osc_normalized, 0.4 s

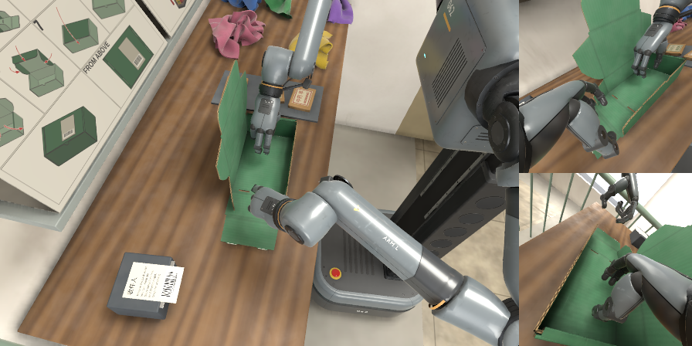R 459 -44 56, 0 1 -100, 23 97 1, 52, tips 17 12 123, 27 81 124, 6 81 124, -13 40 66. L 417 196 105, -17 -31 -93, -91 41 3, 34, tips 17 -12 114, 27 -81 115, 6 -43 75, -13 -40 66. Base. Camera 425 581 808, 5 -56 -83, -99 -11 2

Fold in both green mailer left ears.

[-0.001, 0.003, -0.241, 0.000, 0.000, 0.000, -0.09, 0.000, 0.000, 0.000, 0.000, 0.000, 0.000, 0.000, 0.000, 0.000, 0.000, 0.000, 0.000, -0.080, -0.140, -0.178, 0.112, -0.104, -0.240, 0.48, 0.003, -0.006, -0.012, 0.002, 0.006, -0.018, 0.000, -0.006, -0.005, 0.000, 0.001, 0.001, 0.000, 0.000, 0.000]
